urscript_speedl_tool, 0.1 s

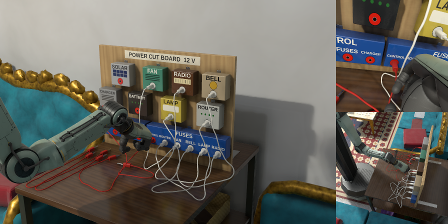R -141 615 1437, -20 93 32, 79 -3 61, 12, tips 22 35 128, 23 78 130, 8 52 90, -13 48 79. Base. Camera 694, 0 31 95, 100 1 0

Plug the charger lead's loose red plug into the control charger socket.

speedl(in_tool([0.113, 0.060, 0.049, 0.03, 0.02, -0.05]), a=5)
rq_move(229)
set_thumb([0.000, 0.000, 0.000])
set_index([0.000, 0.000, 0.000])
set_middle([0.000, 0.000, 0.000])
set_ring([0.000, 0.000, 0.000])
set_base([0.000, 0.000, 0.00])
